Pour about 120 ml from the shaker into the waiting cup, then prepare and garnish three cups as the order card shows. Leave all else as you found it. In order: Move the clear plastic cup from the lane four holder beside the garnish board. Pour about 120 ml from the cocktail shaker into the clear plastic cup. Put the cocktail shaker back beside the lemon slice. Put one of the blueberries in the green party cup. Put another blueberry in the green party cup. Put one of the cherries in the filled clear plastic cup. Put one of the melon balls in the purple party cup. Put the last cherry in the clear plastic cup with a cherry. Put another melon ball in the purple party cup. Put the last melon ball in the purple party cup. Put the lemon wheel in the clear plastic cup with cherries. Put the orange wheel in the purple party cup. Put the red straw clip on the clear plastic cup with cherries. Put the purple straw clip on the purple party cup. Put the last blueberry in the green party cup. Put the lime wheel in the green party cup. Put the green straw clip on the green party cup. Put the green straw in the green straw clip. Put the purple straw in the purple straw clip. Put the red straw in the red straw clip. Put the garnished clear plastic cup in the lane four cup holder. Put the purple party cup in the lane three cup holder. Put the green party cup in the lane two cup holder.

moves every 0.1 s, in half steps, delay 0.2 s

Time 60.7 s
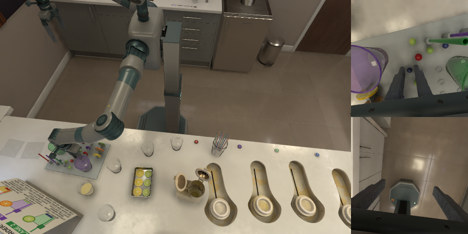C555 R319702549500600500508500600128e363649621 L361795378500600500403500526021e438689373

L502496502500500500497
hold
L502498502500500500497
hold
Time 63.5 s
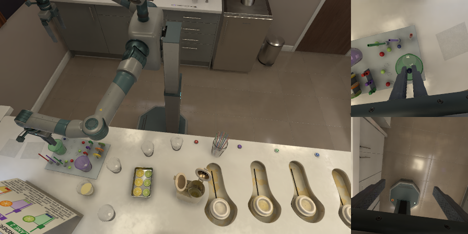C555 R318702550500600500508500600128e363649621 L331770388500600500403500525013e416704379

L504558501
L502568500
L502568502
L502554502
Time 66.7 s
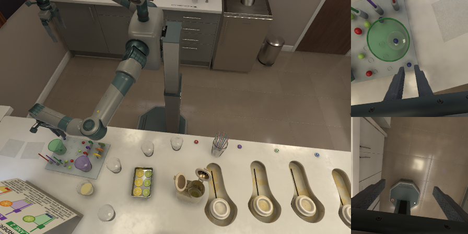C555 R319702550500600500508500600128e363649621 L330786409500600500403500526026e411713383

L502516500500500502497
L502532500
L502542498
L502542498
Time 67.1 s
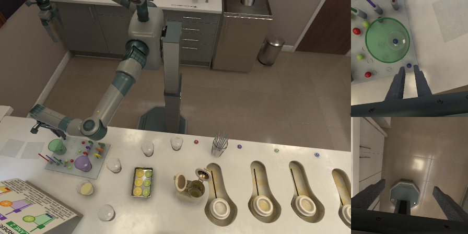C555 R319702550500600500508500600128e363649621 L329790409500600500403500525023e411714384

L502532498
L502516500
hold
hold
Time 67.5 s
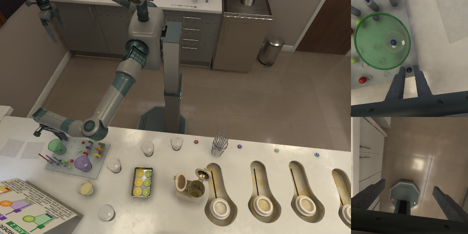C555 R319702549500600500508500600128e363649621 L329795409500600500403500525023e411716384

L504498503498500500497
hold
hold
L502496500500500500497
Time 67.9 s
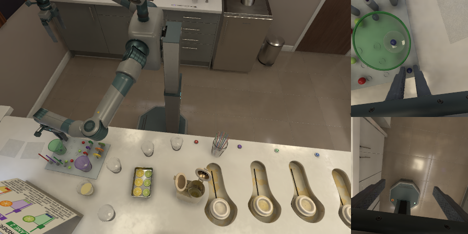C555 R319702550500600500508500600128e363649621 L330795409500600500403500526020e411716384

hold
L502496500500500500497
hold
L502498502500500500497
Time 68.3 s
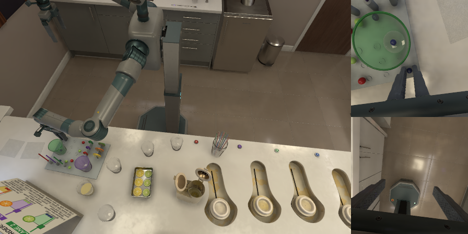C555 R319702550500600500508500600128e363649621 L329795408500600500403500525014e411716384

hold
hold
L504494503
L504486503
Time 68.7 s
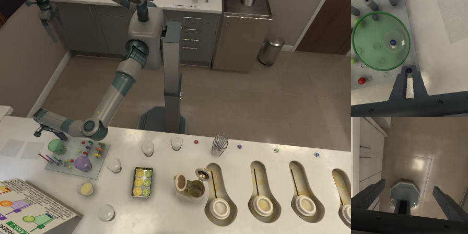C555 R319702550500600500508500600128e363649621 L329795409500600500403500525013e411716384

L504472501
L502448500
L502422498
L501400494
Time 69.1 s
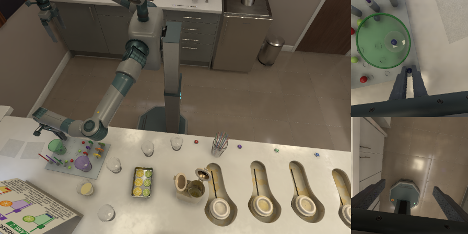C555 R319702549500600500508500600128e363649621 L330791408500600500403500526013e411715384

L503392484
L505406462
L508430440
L511462421
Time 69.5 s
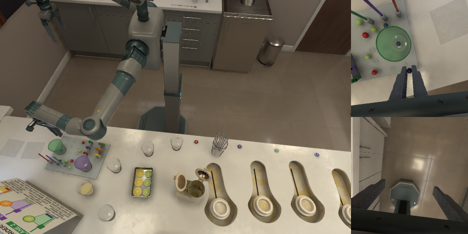C555 R319702550500600500508500600128e363649621 L330774405500600500403500526013e412709382

L510482416
L509496431
L507500453
L505500476
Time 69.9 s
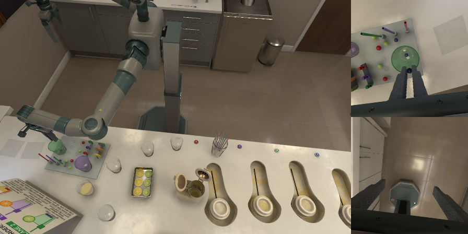C555 R319702549500600500508500600128e363649621 L331769391500600500403500525013e416705380

hold
L502496500
hold
hold
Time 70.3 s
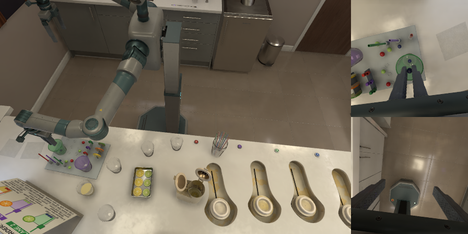C555 R319702550500600500508500600128e363649621 L331770388500600500403500525013e416704380

L504508503
L504520503
L504540503
L502556502
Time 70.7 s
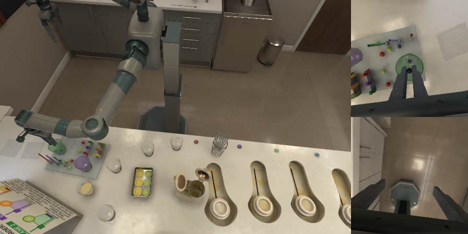C555 R319702550500600500508500600128e363649621 L331771388500600500403500525013e416705380

L502568502
L502568502
L504556503
L504538501
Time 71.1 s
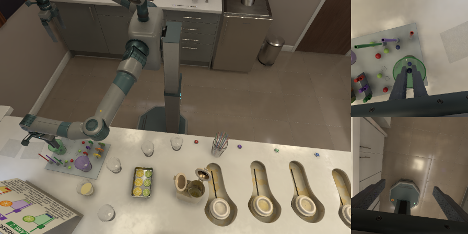C555 R319702549500600500508500600128e363649621 L331784388501600500403501526013e416708380

L504518503
hold
L502500502
hold
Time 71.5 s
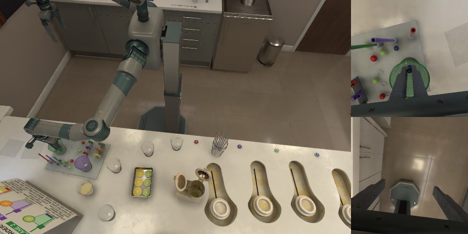C555 R319702550500600500508500600128e363649621 L331788388500600500403500526013e416710381

hold
L502496502500500502506
hold
hold
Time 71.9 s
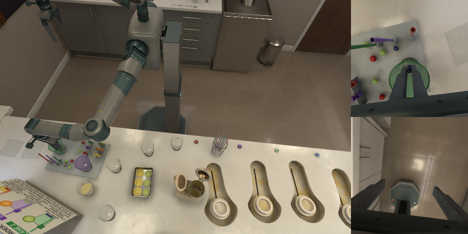C555 R319702550500600500508500600128e363649621 L331788388500600500403500526019e416710381

hold
L504494501
L504484501
L502470500
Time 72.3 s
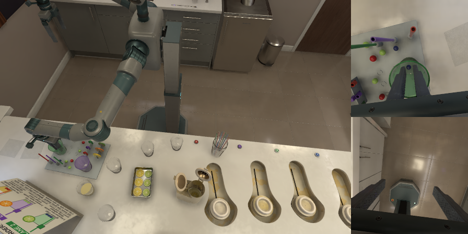C555 R319702550500600500508500600128e363649621 L331788388500600500403500526019e416710381

L502442502
L506418503
L518408510
L537420519
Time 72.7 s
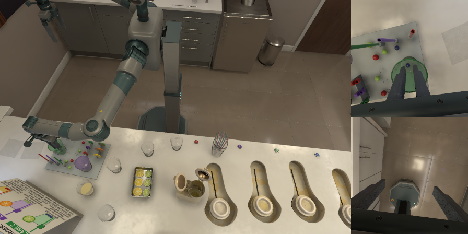C555 R319702549500600500508500600128e363649621 L331780388499600500403499525019e417707380

L567452533
L593488545500500498506
L607522549
L606544551502500498504
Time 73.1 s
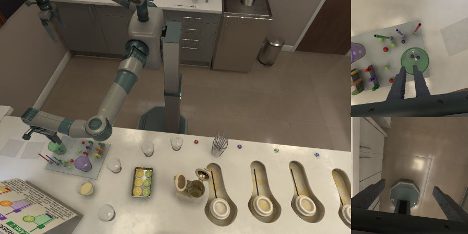C555 R319702550500600500508500600128e363649621 L343770394499600499403500526025e425699376

L593560545
L574566539
L554558529
L535540519
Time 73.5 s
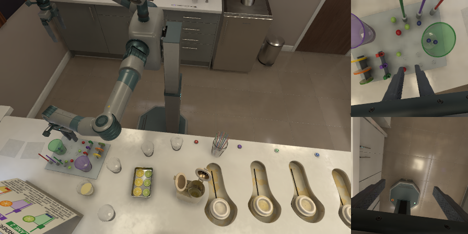C555 R319702550500600500508500600128e363649621 L358780400499600499403500525029e436690374

L518520510
hold
hold
hold
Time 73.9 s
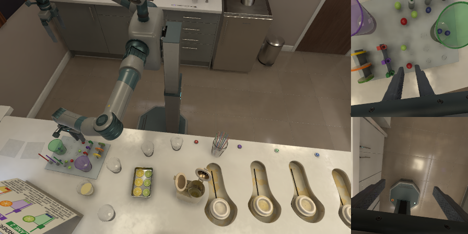C555 R319702549500600500508500600128e363649621 L362785403500600500403500525029e437689373

L504506501
L504518501
L502534502
L502544502500500502497
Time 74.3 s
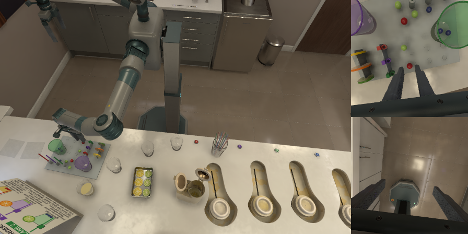C555 R319702550500600500508500600128e363649621 L362787403500600500403500525029e437690373

L502542502
L504532503
L502516502498500500500
hold
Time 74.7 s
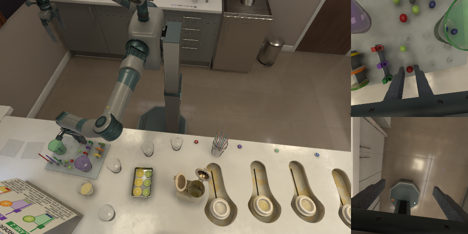C555 R319702549500600500508500600128e363649621 L362794403499600500403499526026e435693374

hold
L502498500500498500497
hold
L502498502500500500497
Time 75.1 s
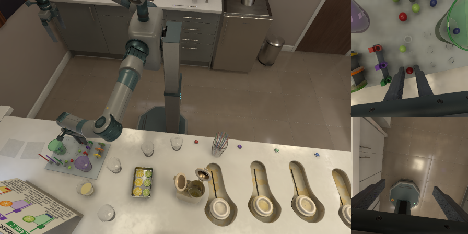C555 R319702550500600500508500600128e363649621 L362795403500600499403500525023e435694374

hold
L502498502500500500497
hold
L504498503500500500497
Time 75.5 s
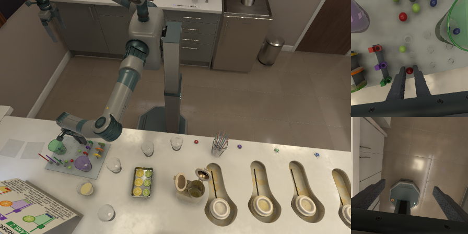C555 R319702550500600500508500600128e363649621 L362795403500600500403500525018e435694374

L504496503
hold
L502484500
L502470500
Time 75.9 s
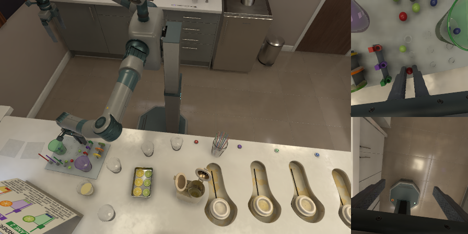C555 R319702550500600500508500600128e363649621 L362795403500600500403500525017e435694374

L505446495
L509428483
L519418457
L528420430e545436497
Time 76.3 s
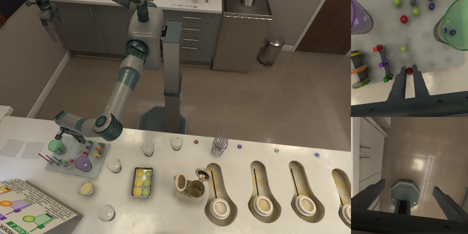C555 R318702549500600500508500600128e363649621 L362788401500600500403500525017e437689373

L536426409e555434499
L539436402
L541448396
L543460394
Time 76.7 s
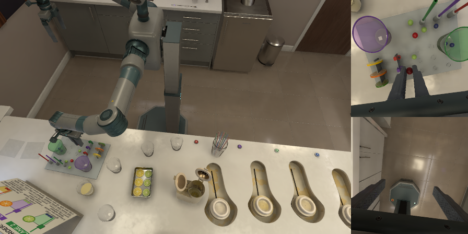C555 R319702550500600500508500600128e363649621 L368774387500600500403500525017e447677373

L544474390
L544484386
L544494386
L544498386
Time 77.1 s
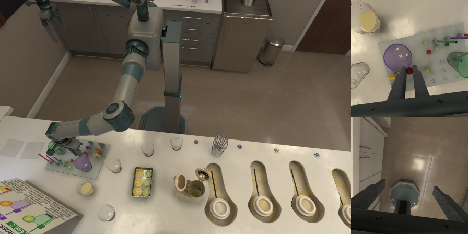C555 R319702550500600500508500600128e363649621 L375769367500600500403500525017e454669374

L547502385
L547506383
L544506388
L539508402
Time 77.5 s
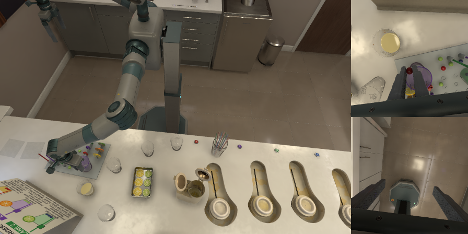C555 R319702550500600500508500600128e363649621 L383770346500600500403500525017e456668374

L531506426
L521502453
L510498478
hold
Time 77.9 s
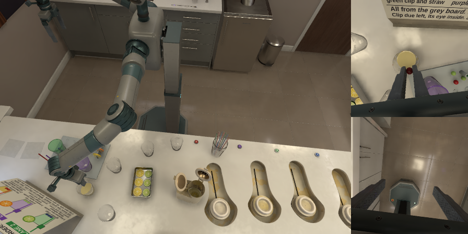C555 R319702549500600500508500600128e363649621 L388772331500600500403500525017e454671374

hold
hold
hold
L504508499
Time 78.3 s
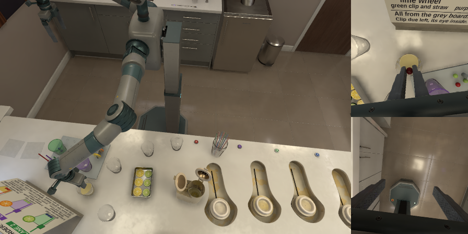C555 R319702550500600500508500600128e363649621 L389772329500600500403500525017e454671374

L504522499
L504546499
L502560500
L502558502
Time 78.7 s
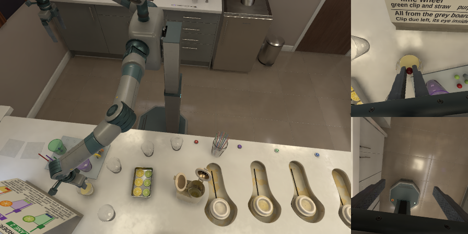C555 R319702550500600500508500600128e363649621 L389776329500600500403500525017e453672374

L502542502
L504522503
hold
hold
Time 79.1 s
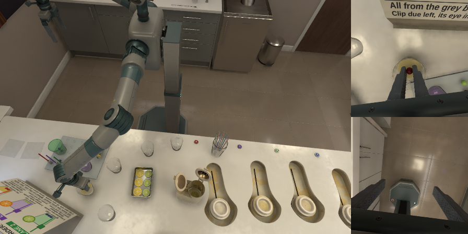C555 R318702549500600500508500600128e363649621 L389785329500600500403500525017e450676373

hold
L502498502
hold
hold
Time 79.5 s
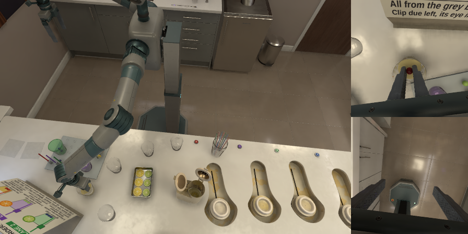C555 R319702550500600500508500600128e363649621 L389785329500600500403500525017e450676373

L502498502500500502506
L504496503
hold
hold
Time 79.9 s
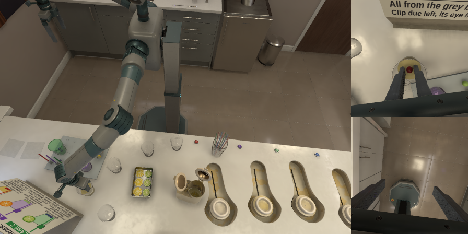C555 R319702549500600500508500600128e363649621 L389785329500600500403500525023e450676373

L502492500
L502480500
L502458502
L502430502
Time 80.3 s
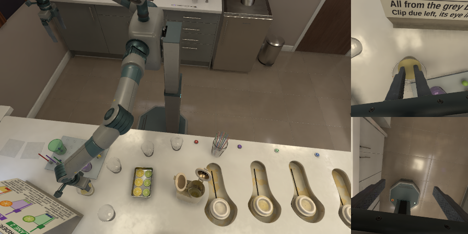C555 R319702550500600500508500600128e363649621 L389784329499600500403500525023e451676373

L495420517
L483430546
L467454575
L457476594
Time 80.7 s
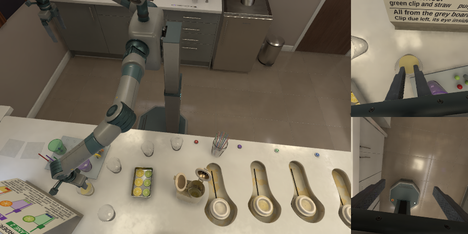C555 R319702550500600500508500600128e363649621 L388772332499600499403499525023e455670374

L452490603500500500503
L448496608
L448498612
L449498614502500500500
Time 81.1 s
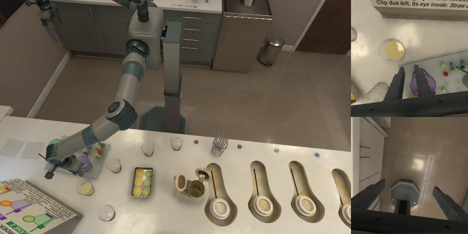C555 R318702550500600500508500600128e363649621 L379769349500600499403500525026e454668374

L450498612
L450502610
L453514603502500500504
L455530595
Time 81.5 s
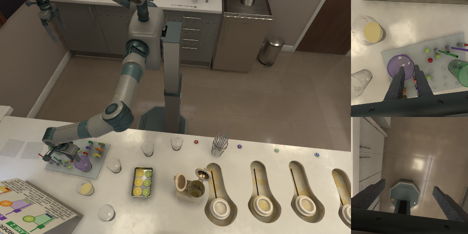C555 R319702550500600500508500600128e363649621 L369769369500600499403500525026e450672374

L464550583
L471566566
L481568547500500500500
L488554530
